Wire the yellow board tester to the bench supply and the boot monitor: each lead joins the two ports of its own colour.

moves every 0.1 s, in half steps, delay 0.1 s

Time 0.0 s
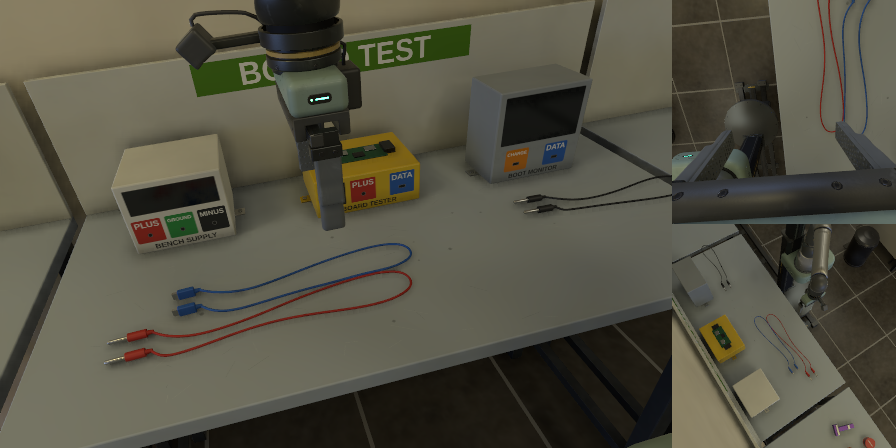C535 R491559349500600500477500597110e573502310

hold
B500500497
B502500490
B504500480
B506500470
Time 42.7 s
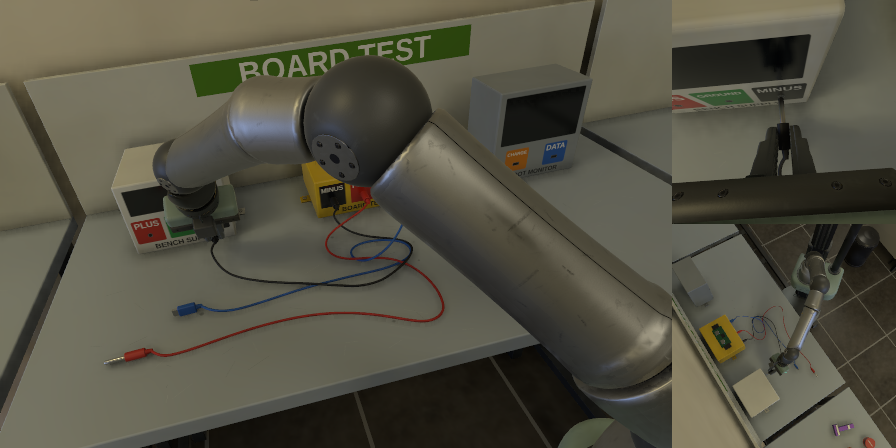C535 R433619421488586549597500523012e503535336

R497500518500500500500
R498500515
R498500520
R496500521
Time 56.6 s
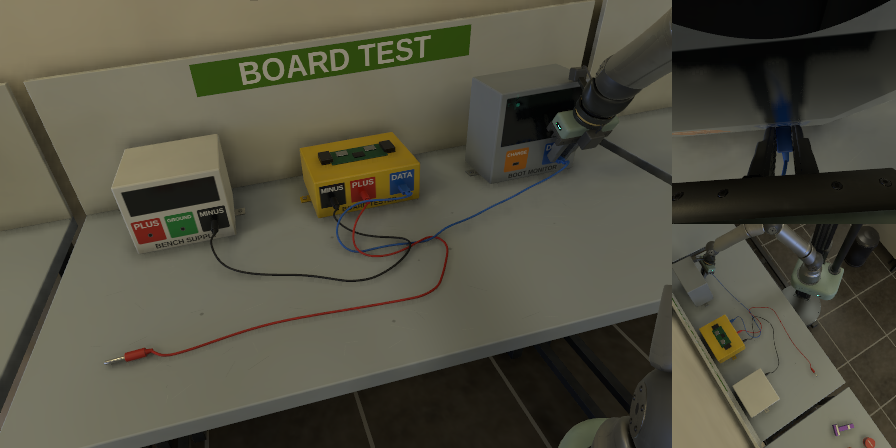C535 R608618471489587548597500523016e598526364

R497500502
R497500499503500501512
hold
hold
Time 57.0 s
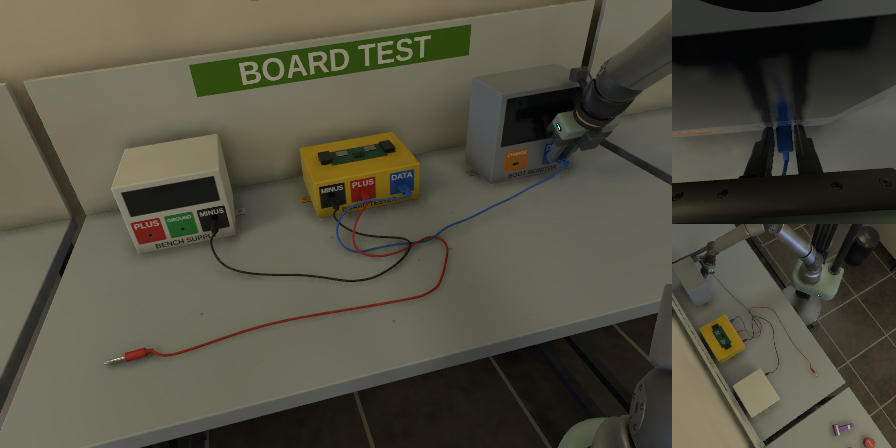C535 R608618471489587549597500523028e598526363

hold
R501496497
R503478486
R500460472
R476452456500496500500
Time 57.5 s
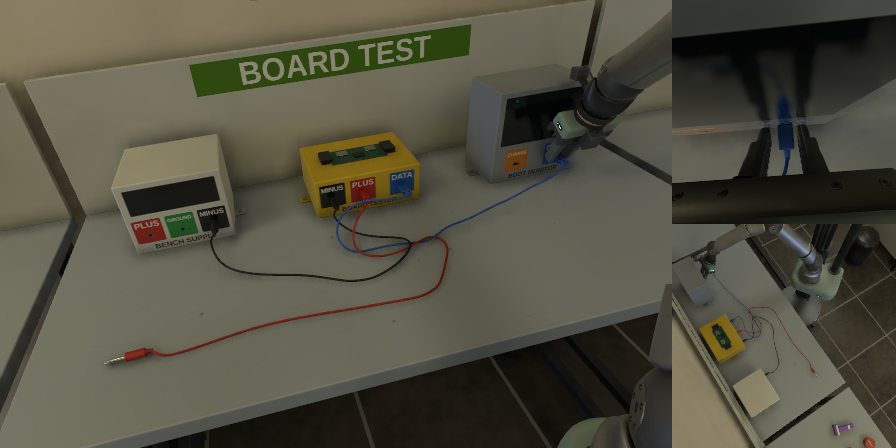C535 R608615468489586549597500523028e597522359

R446456446498492501500
R424472443498488501500
R410490445500486500500
R405498448500484500500
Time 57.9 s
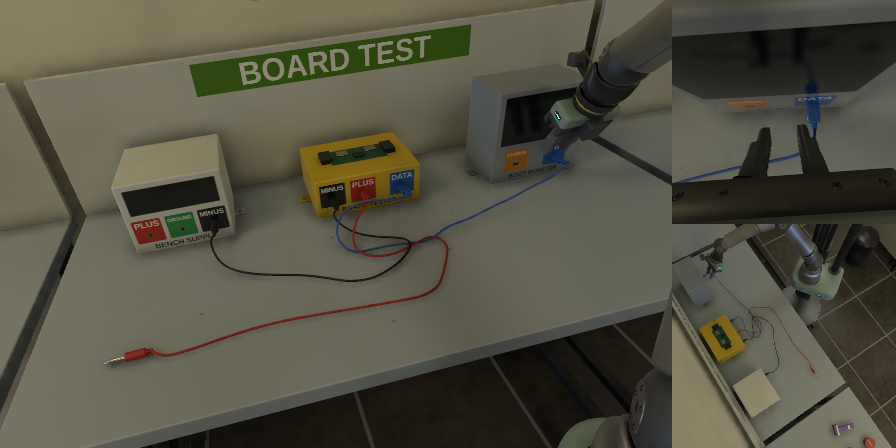C535 R595607457485586548596500529028e591513348

R403500449500480500500
R403502449500478500500
R403502449498478501500
R403500449498476501500
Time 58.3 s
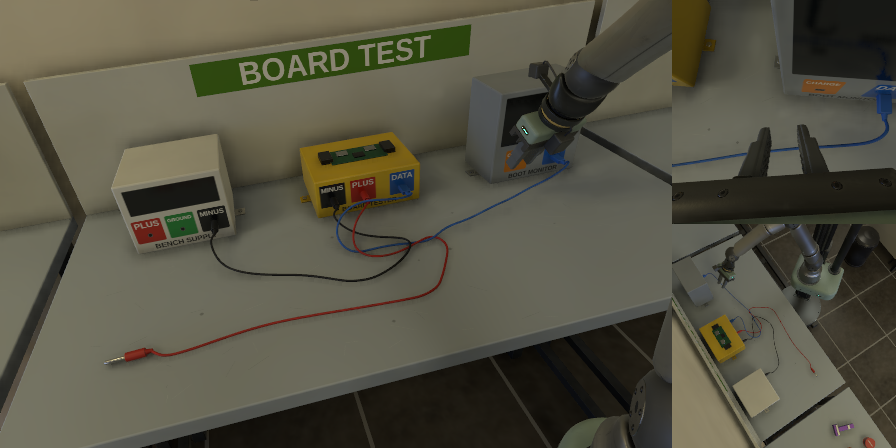C535 R576607446479586546591500541028e587509342

R403500449500474500500
R403500449500474500500
R403502449498472501500
R403502449498470501500
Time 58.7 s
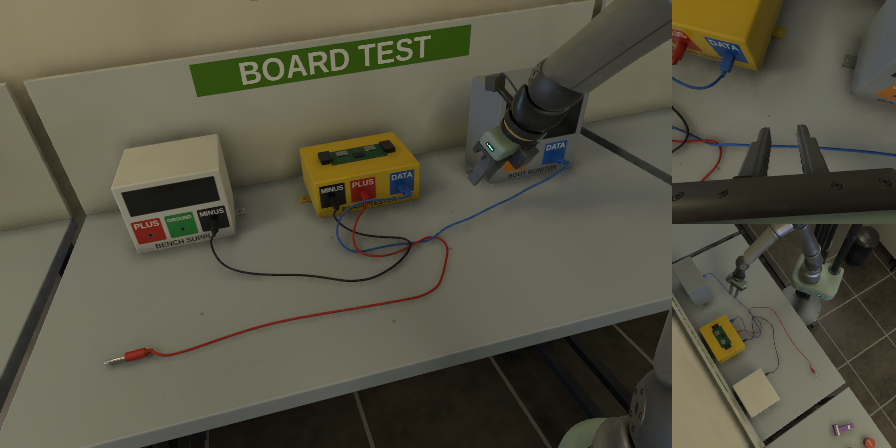C535 R552607433470586540580500560028e581505336

R403500449500470500500
R403502449500470500500
R402502447500470500500
R402500447500468500500
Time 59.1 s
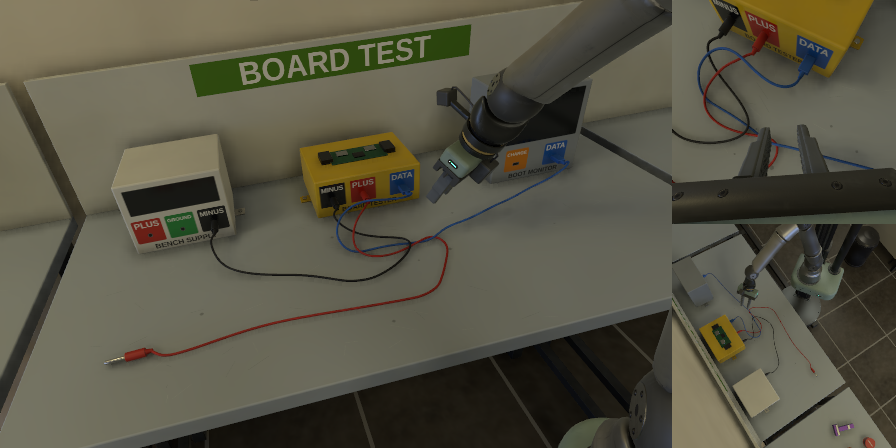C535 R530608422462587532564500577028e576504333

R402500447498468501500
R403502449498468501500e493504511
R405502448500468500500
R405500448500470500500
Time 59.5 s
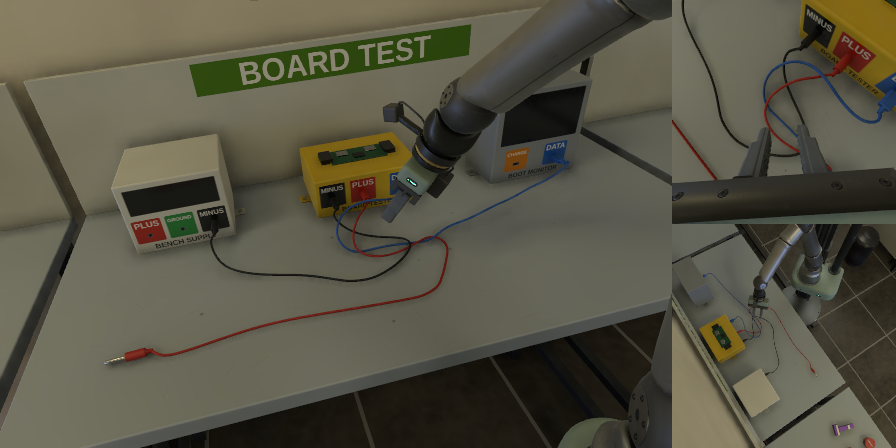C535 R511608411456587523546500589028e574504334

R402500447500470500500
R405502448500470500500
R405500448498470501500
R403500449498470501500
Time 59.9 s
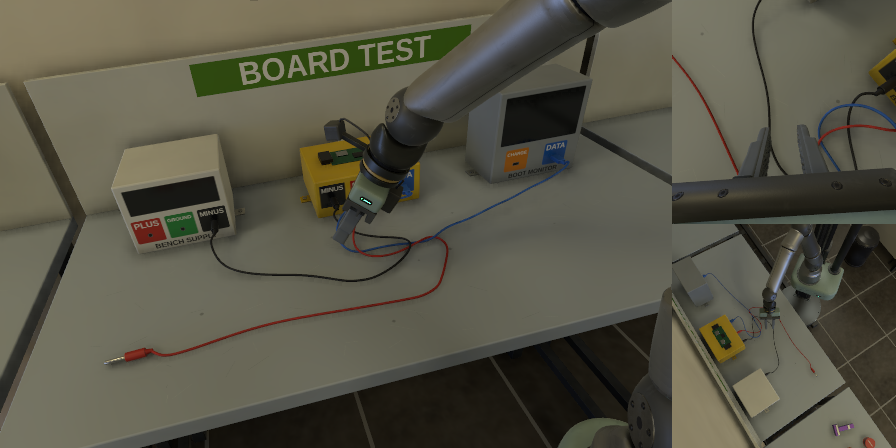C535 R487608398452587511521500598028e568506339

R406502449501472502500
R405502448501474502500
R405500448500474500500
R405500448500476500500
